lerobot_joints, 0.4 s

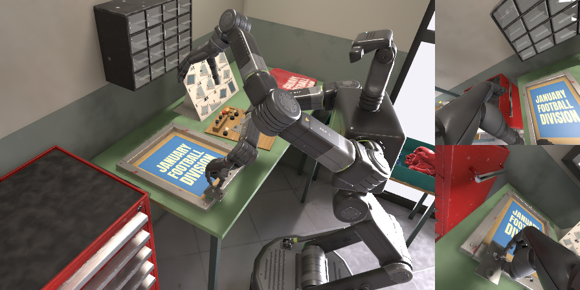R joints 79 -1 -93 85 41 -98 107, 477 82 70, 0 0 -100, 93 -36 0, 7, tips 15 31 124, 15 63 126, 7 43 74, -10 40 65, -22 39 59. L joints 123 10 -81 63 -99 94 -128, 558 18 476, 0 0 -100, -100 0 0, 96, tips 15 12 123, 21 -106 124, 4 -106 125, -13 -107 122, -28 -104 102. Torso joints 288. Base. Camera 336 986 975, 12 -78 -61, -98 -19 5
{"right_j1.pos": 78.9, "right_j2.pos": -1.4, "right_j3.pos": -92.8, "right_j4.pos": 85.4, "right_j5.pos": 41.5, "right_j6.pos": -98.3, "right_j7.pos": 107.2, "right_grip.pos": 8, "right_thumb_x.pos": 14.5, "right_thumb_y.pos": 31.0, "right_thumb_z.pos": 124.0, "right_index_x.pos": 15.4, "right_index_y.pos": 63.0, "right_index_z.pos": 125.5, "right_middle_x.pos": 6.5, "right_middle_y.pos": 43.5, "right_middle_z.pos": 73.5, "right_ring_x.pos": -9.7, "right_ring_y.pos": 39.6, "right_ring_z.pos": 64.7, "right_little_x.pos": -21.6, "right_little_y.pos": 38.7, "right_little_z.pos": 59.3, "left_j1.pos": 123.0, "left_j2.pos": 9.7, "left_j3.pos": -80.8, "left_j4.pos": 62.6, "left_j5.pos": -99.5, "left_j6.pos": 94.1, "left_j7.pos": -127.9, "left_grip.pos": 100, "left_thumb_x.pos": 15.0, "left_thumb_y.pos": 12.0, "left_thumb_z.pos": 123.1, "left_index_x.pos": 21.1, "left_index_y.pos": -105.6, "left_index_z.pos": 124.2, "left_middle_x.pos": 3.9, "left_middle_y.pos": -106.2, "left_middle_z.pos": 125.3, "left_ring_x.pos": -12.6, "left_ring_y.pos": -106.9, "left_ring_z.pos": 121.5, "left_little_x.pos": -28.2, "left_little_y.pos": -104.4, "left_little_z.pos": 102.2, "t1.pos": 288.0, "forward.pos": 0.0, "left.pos": 0.0, "turn_left.pos": 0.0}

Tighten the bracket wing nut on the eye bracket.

{"right_j1.pos": 79.6, "right_j2.pos": 0.5, "right_j3.pos": -93.1, "right_j4.pos": 87.9, "right_j5.pos": 41.3, "right_j6.pos": -95.1, "right_j7.pos": 102.9, "right_grip.pos": 7, "right_thumb_x.pos": 14.5, "right_thumb_y.pos": 31.1, "right_thumb_z.pos": 124.0, "right_index_x.pos": 15.3, "right_index_y.pos": 62.9, "right_index_z.pos": 125.5, "right_middle_x.pos": 6.5, "right_middle_y.pos": 43.4, "right_middle_z.pos": 74.3, "right_ring_x.pos": -9.7, "right_ring_y.pos": 40.6, "right_ring_z.pos": 65.7, "right_little_x.pos": -21.4, "right_little_y.pos": 38.7, "right_little_z.pos": 59.5, "left_j1.pos": 123.0, "left_j2.pos": 9.7, "left_j3.pos": -80.8, "left_j4.pos": 62.6, "left_j5.pos": -99.5, "left_j6.pos": 94.1, "left_j7.pos": -127.9, "left_grip.pos": 100, "left_thumb_x.pos": 15.0, "left_thumb_y.pos": 12.0, "left_thumb_z.pos": 123.1, "left_index_x.pos": 21.1, "left_index_y.pos": -105.6, "left_index_z.pos": 124.2, "left_middle_x.pos": 3.9, "left_middle_y.pos": -106.2, "left_middle_z.pos": 125.3, "left_ring_x.pos": -12.6, "left_ring_y.pos": -106.9, "left_ring_z.pos": 121.5, "left_little_x.pos": -28.2, "left_little_y.pos": -104.4, "left_little_z.pos": 102.2, "t1.pos": 288.0, "forward.pos": 0.1, "left.pos": 0.0, "turn_left.pos": 0.0}
